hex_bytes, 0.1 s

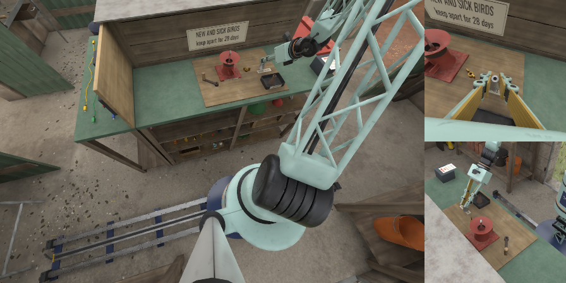R 339 615 858, -30 70 65, 91 0 42, 21. Camera 703, 0 91 42, 100 0 0

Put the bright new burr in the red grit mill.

8C974279C81B8147CAFFF
